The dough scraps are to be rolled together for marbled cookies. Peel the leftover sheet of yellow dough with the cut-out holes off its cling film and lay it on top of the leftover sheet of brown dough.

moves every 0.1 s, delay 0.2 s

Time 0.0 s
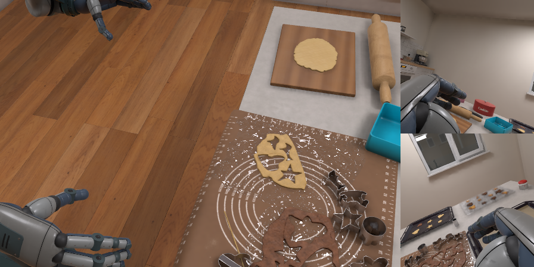C545 R464623331568550554564496423093t515490622i521603619m504605623r487605619l472601598e346607273 L455628470569535436428543446093t515510622i521397619m504395623r487394619l472398598e407549453

hold
R500502500 L500502500
R500506500e500506500 L500506500e500506500
R500513500e500514500 L500513500e499513499
R500519500e500520500 L500519500e499519499
R500523500e500521500 L500523500e501522502
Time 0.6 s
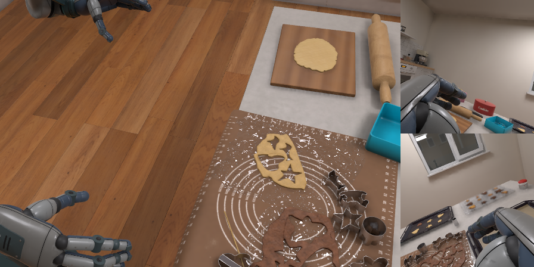C545 R464627331568550554564496423093t515490622i521603619m504605623r487605619l472601598e346610273 L455632470569535436428543446093t515510622i521397619m504395623r487394619l472398598e407552453

R500526500e500522500 L500526500e503524505
R500524500e500521500 L500524500e502522503
R501520500e500520500 L500521500e500521500
R500522500e500521500 L500521500e500521500
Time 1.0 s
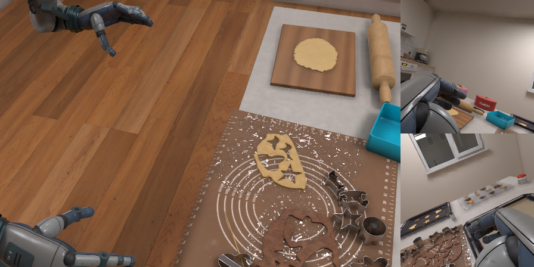C545 R464636331568550554564496423093t515490622i521603619m504605623r487605619l472601598e346619273 L455641470569535436428543446093t515510622i521397619m504395623r487394619l472398598e408562454

R500522500e500521500 L500521500e500521500
R500521500e500521500 L500521500e500521500
R500520500e500521500 L500521500e500521499
R500520500e500521500 L500520500e500521499
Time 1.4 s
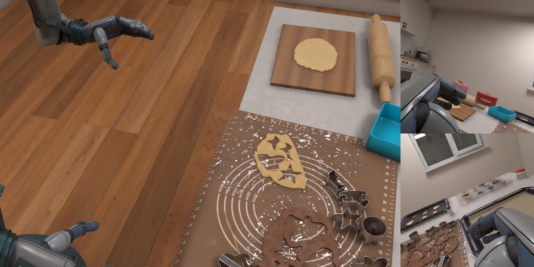C545 R464647331568550554564496423093t515490622i521603619m504605623r487605619l472601598e346628273 L455652470569535436428543446093t515510622i521397619m504395623r487394619l472398598e408571454

R500520500e500520500 L500520500e500520500
R500520500e500520500 L500520500e500520500
R500519500e500520500 L500519500e499520499
R500519500e500520500 L500519500e499520499
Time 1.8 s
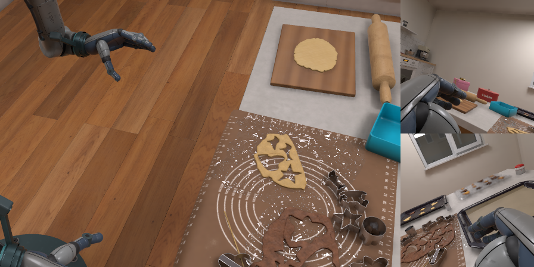C545 R464655331568550554564496423093t515490622i521603619m504605623r487605619l472601598e346637273 L455661470569535436428543446093t515510622i521397619m504395623r487394619l472398598e408580454

R500518500e500519500 L500517500e498519497
R500514500e500518500 L500513500e497516494
R500506500e500511500 L500506500e498509495
Re500503500 Le499502499
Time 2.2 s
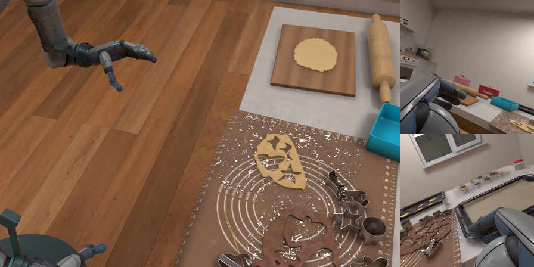C545 R464662331568550554564496423093t515490622i521603619m504605623r487605619l472601598e346645273 L455667470569535436428543446093t515510622i521397619m504395623r487394619l472398598e407588453

hold
R500501500
hold
L500501500
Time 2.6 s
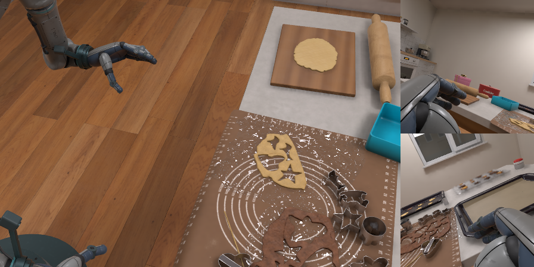C545 R464662331568550554564496423093t515490622i521603619m504605623r487605619l472601598e346646273 L455667470569535436428543446093t515510622i521397619m504395623r487394619l472398598e407588452

L502501499501501500500
L505500497503501500500
L509499493506502500500
L512498490508504499500
L517497488511505499500
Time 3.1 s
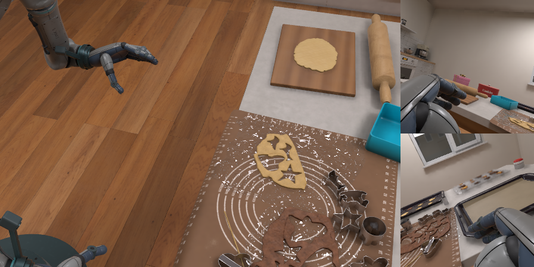C545 R464662331568550554564496423093t515490622i521603619m504605623r487605619l472601598e346646273 L456667469568537436427544448093t515510622i521397619m504395623r487394619l472398598e407588450

L521497486513506500500
L523497483515507500500
L524497482515507499500
L524497482516507499500e495499482
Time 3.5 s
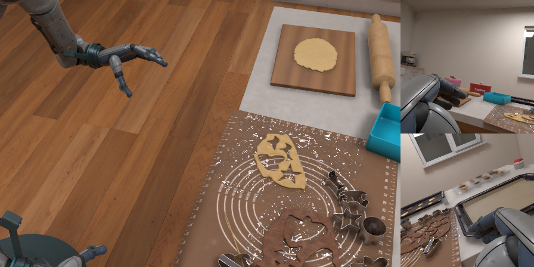C545 R464662331568550554564496423093t515490622i521603619m504605623r487605619l472601598e346646273 L465666462562549439423554466093t515510622i521397619m504395623r487394619l472398598e407589440

L524497483516507499500e490493494
L524496483516507499500e489491500
L524496483516507499500e490493498
L524496482516507499500e492494498
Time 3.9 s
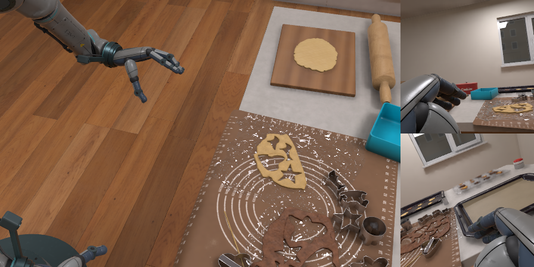C545 R464662331568550554564496423093t515490622i521603619m504605623r487605619l472601598e346646273 L474666456557560444422560485093t515510622i521397619m504395623r487394619l472398598e403587436

L524496482516507499500e494496497
L524496483515507499500e495497498
L524497482516507499500e496498498
L524497482516507499500e497498499
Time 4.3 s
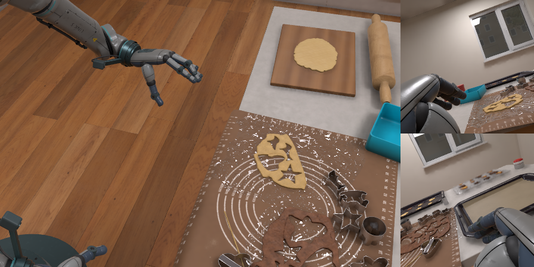C545 R464662331568550554564496423093t515490622i521603619m504605623r487605619l472601598e346646273 L485664448552572454422562509093t515510622i521397619m504395623r487394619l472398598e401585435

L523497482516507499500e499499499
L523497482515507499500e500499501
L524496482515507499500e502502496
L524497482516507499500e503504496
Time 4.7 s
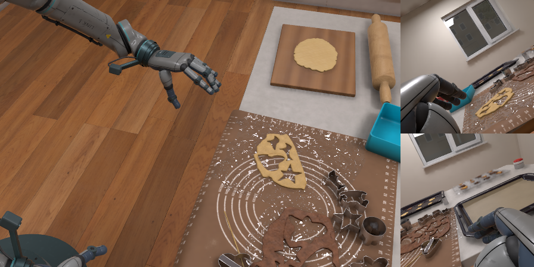C545 R464662331568550554564496423093t515490622i521603619m504605623r487605619l472601598e346646273 L495664441549581467425558532093t515510622i521397619m504395623r487394619l472398598e400585435

L524497481516507499500e504504498
L524497482516507499500e505503501
L524498482516507499500e507505501
L523498481516507499500e508508496
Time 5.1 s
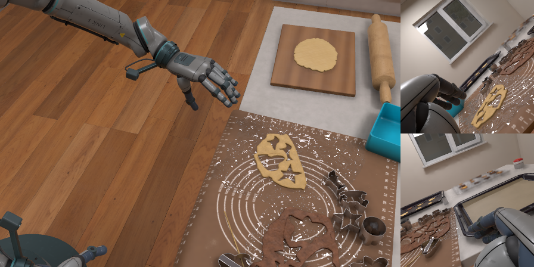C545 R464662331568550554564496423093t515490622i521603619m504605623r487605619l472601598e346646273 L507663432547587483432547556093t515510622i521397619m504395623r487394619l472398598e402586435

L523498481515507499500e509509497
L524497481515507499500e511510496
L524498482516507499500e512512496
L523498482516507499500e512515492
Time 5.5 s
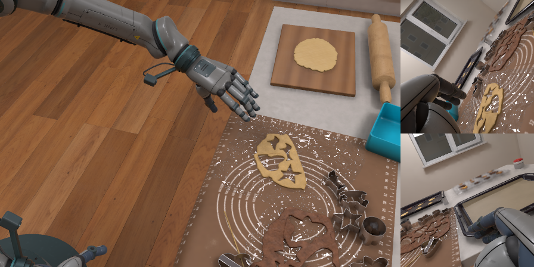C545 R464662331568550554564496423093t515490622i521603619m504605623r487605619l472601598e346646273 L517662425547588499439533572093t515510622i521397619m504395623r487394619l472398598e407590433

L522498482515507499500e513517490
L519498484513506499500e512516492
L516498487511505499500e510515493
L512499490508504499500
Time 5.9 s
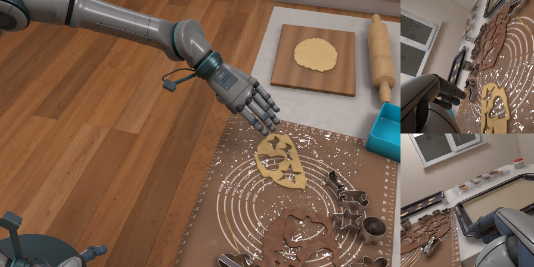C545 R464662331568550554564496423093t515490622i521603619m504605623r487605619l472601598e346646273 L526661418548587512447518583093t515510622i521397619m504395623r487394619l472398598e412597430

L508499493505503499500
L504499497503501499500
L501500499
hold
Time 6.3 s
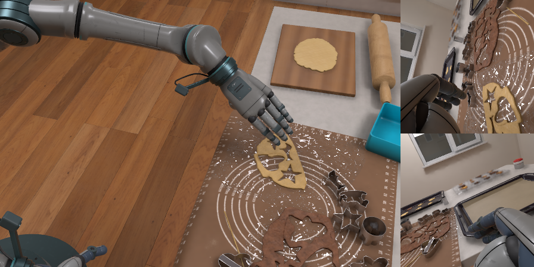C545 R464662331568550554564496423093t515490622i521603619m504605623r487605619l472601598e346646273 L531660415550585519452509587093t515510622i521397619m504395623r487394619l472398598e415602427

hold
L503503497500502501500
L507506493501504503500
L511512488502507505500
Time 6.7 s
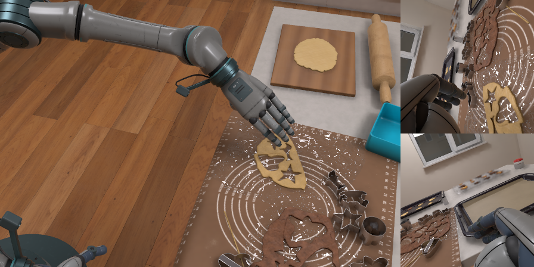C545 R464662331568550554564496423093t515490622i521603619m504605623r487605619l472601598e346646273 L531661414550585519453509588093t515510622i521397619m504395623r487394619l472398598e415603427

L514516484503508505500
L514522484503508505500
L512526486502506504500
L508524492501503502500
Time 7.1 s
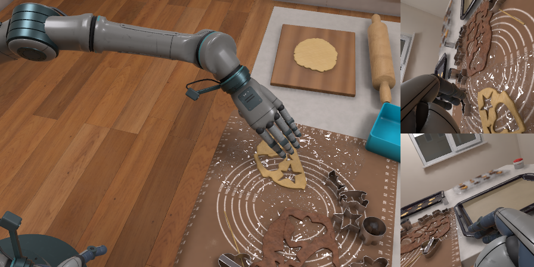C545 R464662331568550554564496423093t515490622i521603619m504605623r487605619l472601598e346646273 L536666409546587517461503592093t515510622i521397619m504395623r487394619l472398598e424617429

L504517496
hold
L500502500
hold
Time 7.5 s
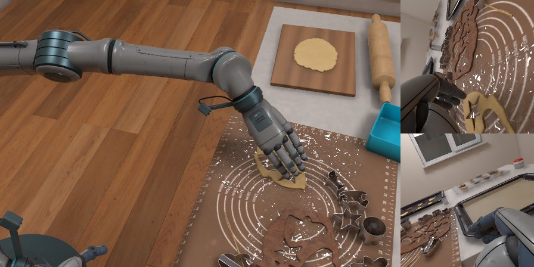C545 R464662331568550554564496423093t515490622i521603619m504605623r487605619l472601598e346646273 L539675406544588517464500593093t515510622i521397619m504395623r487394619l472398598e427627431

hold
hold
L500502499
L500504500
L500505500
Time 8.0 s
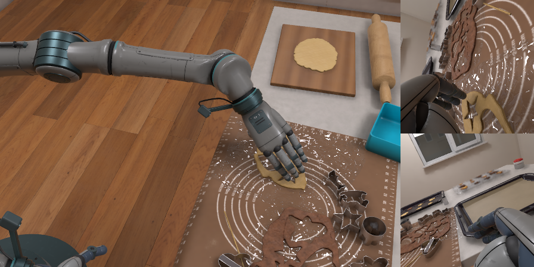C545 R464662331568550554564496423093t515490622i521603619m504605623r487605619l472601598e346646273 L539675406544588517464500593093t515510622i521397619m504395623r487394619l472398598e427626431

L500504500
L500504500
L501505500500501500500
L501505500
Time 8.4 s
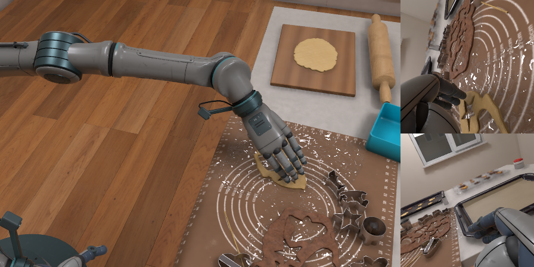C545 R464662331568550554564496423093t515490622i521603619m504605623r487605619l472601598e346646273 L539677406544588517464500593093t515510622i521397619m504395623r487394619l472398598e427627431

L500504500
L499505500
L500505500
L501499500
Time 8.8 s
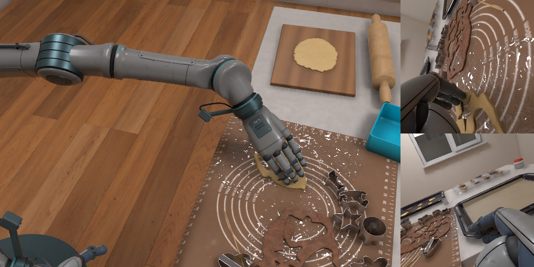C545 R464662331568550554564496423093t515490622i521603619m504605623r487605619l472601598e346646273 L539679406544588516465500594093t514510622i521396619m504395623r487394619l472398598e428628431

hold
L500500500
hold
hold
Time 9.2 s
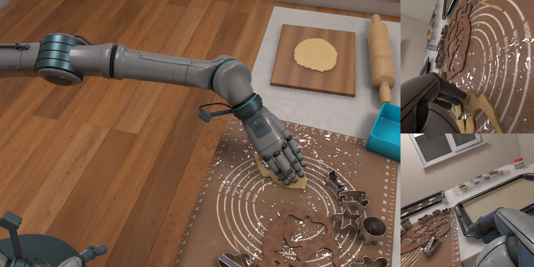C545 R464662331568550554564496423093t515490622i521603619m504605623r487605619l472601598e346647273 L539679406544588516465500594093t515510622i521396619m504395623r487394619l472398598e428628431

Lt501500500
hold
L500499500
hold
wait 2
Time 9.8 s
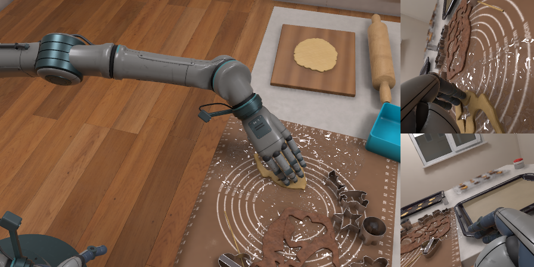C545 R464662331568550554564496423093t515490622i521603619m504605623r487605619l472601598e346646273 L539679406544588516465500594093t515510622i521396619m504395623r487394619l472398598e428628431

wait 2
Lt500491500i500508502m500508500r500508500l500506503
Lt500487500i500511503m500512500r500512500l500508504
Lt500488500m500512500r500511500l500507504
Lt500488500i500506502m500512500r500511500l500505503
Lt500488500i500514502m500512500r500511500l501507503
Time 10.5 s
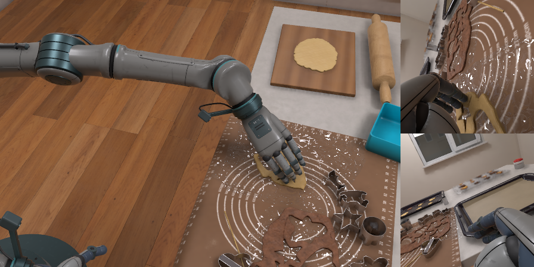C545 R464662331568550554564496423093t515490622i521603619m504605623r487605619l472601598e346646273 L539678406544588516465500594079t515499622i521405621m504406623r488406620l472406602e428628431

Lt500490500i500515502m500512500r500511500l501509503
Lt500493500i500511501m500512500r500511500l500510503
Lt500494500i500511500m500512500r500511500l500510503
Lt500495500m500513500r500512500l500510502
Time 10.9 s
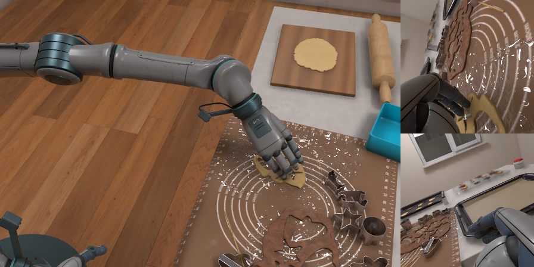C545 R464662331568550554564496423093t515490622i521603619m504605623r487605619l472601598e346646273 L539678406544588516465500594052t515487622i521417623m504423623r488421620l472417606e428628431

Lt500494500i501509500m500513500r500513500l500511501
Lt500493500i501509500m500508500r500513500l500512501
Lt500492500i500513500m500506500r500507499l500512500
Lt500491500i500516499r500504499l500503500
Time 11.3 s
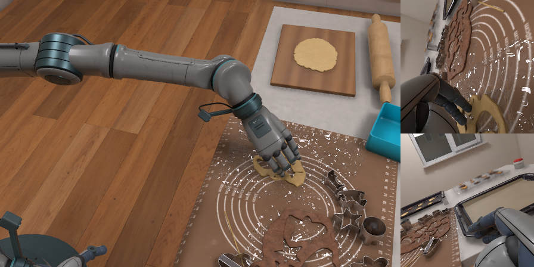C545 R464662331568550554564496423093t515490622i521603619m504605623r487605619l472601598e346646273 L539678406544588516465500594036t515482622i521424623m504437623r488435620l472430608e428628431

Lt501488500i500511499l500504500
Lt501492499i500505499m500501499r500503500l500505500
Lt501492498i500507499m500505499r500507500l500509499
Lt502487495i500512497m500508498r500507500l500508499
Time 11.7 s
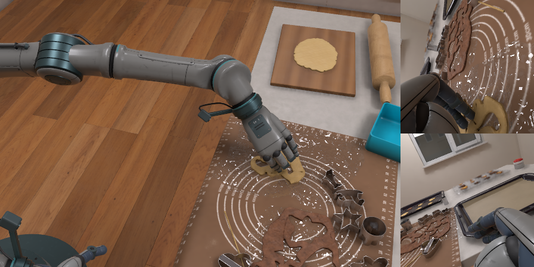C545 R464662331568550554564496423093t515490622i521603619m504605623r487605619l472601598e346646273 L539678406544588516465500594019t515471623i521436623m504440623r488440619l472437608e428628431

Lt502484494i500513497m500508498
hold
Li499507498m500504499r500503500l500503500
Lt500497500i500505498m500503500r500505500l500504499
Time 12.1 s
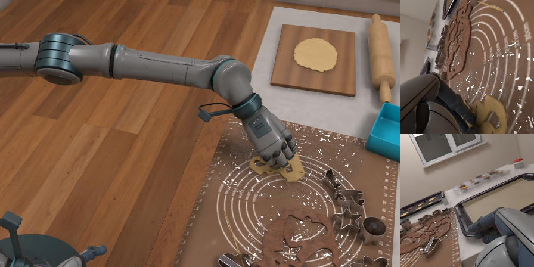C545 R464662331568550554564496423093t515490622i521603619m504605623r487605619l472601598e346646273 L539679406544588516465500594000t516458618i521446621m504448621r488447619l472445607e428628431

Lt500500501i500503499m500502501r500505500l500504499
Lt500502502i500502499
Lt500503502m500501501
Li500501500l500501500
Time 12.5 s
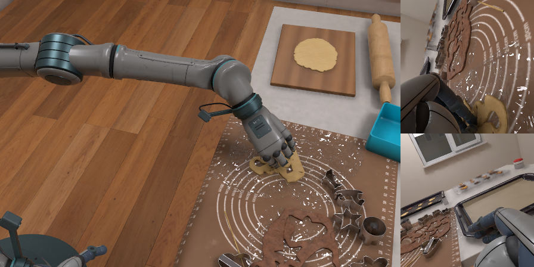C545 R464662331568550554564496423093t515490622i521603619m504605623r487605619l472601598e346646273 L539679406544588516465500594000t516460620i521447620m504451622r487452619l472449606e428628431

Lt500502502
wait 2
Lm500501501
Lt500501500
hold
Li500501500m500501500
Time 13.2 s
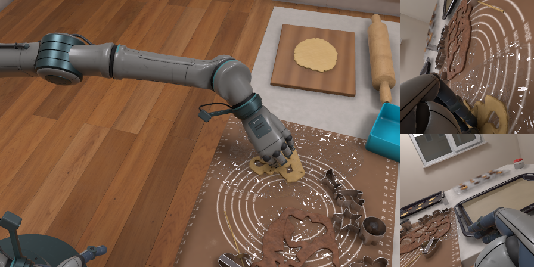C545 R464662331568550554564496423093t515490622i521603619m504605623r487605619l472601598e346646273 L539678406544588516465500594000t515462621i521448620m504452623r488452619l472450606e428628431

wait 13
L500496500
L500492500t500507502i501493502m499492502r499492503l497493502
L500486501t499525504i501472504m499468505r498470505l494475502
L501483503500501499500t500539502i500454500m500449501r496450501l498455495
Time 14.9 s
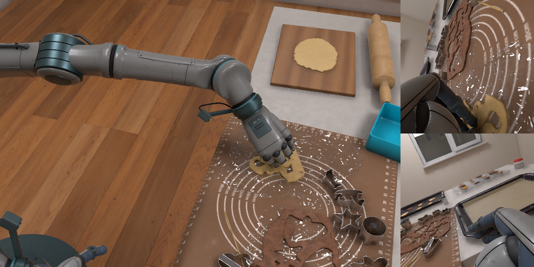C545 R464662331568550554564496423093t515490622i521603619m504605623r487605619l472601598e346646273 L539677406544588516465500594000t515463621i521448620m504453623r487452619l472450606e427627431

L503486510500503495500t500539498r501455497l502460492
L504491516501505492500i499478496r503474496l504476492
L504493518501505491500i500490497m501488497r503489497l503490495
L503494517501505491500
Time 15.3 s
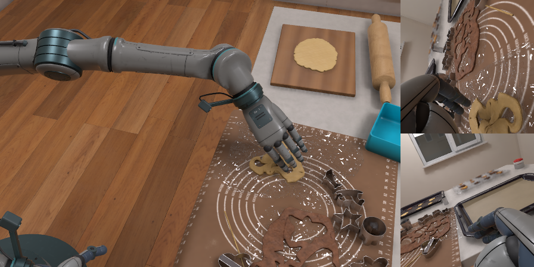C545 R464662331568550554564496423093t515490622i521603619m504605623r487605619l472601598e346647273 L540671409551585515469502595090t515507623i521402621m504402625r487398621l470403601e426622432

L502496513501504493500
L502497508501503496500l500499499
L502499504
hold
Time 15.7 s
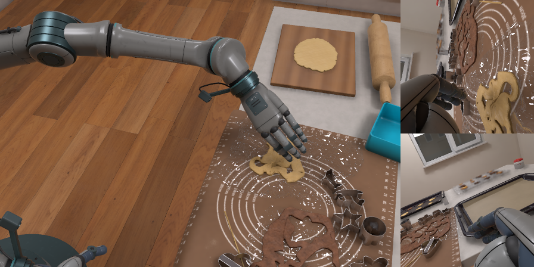C545 R464662331568550554564496423093t515490622i521603619m504605623r487605619l472601598e346647273 L541669415560579513475504597093t515510622i521397619m504395623r488395619l472399599e425617435

hold
hold
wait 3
L502503496500502499500
L504506492501503497500
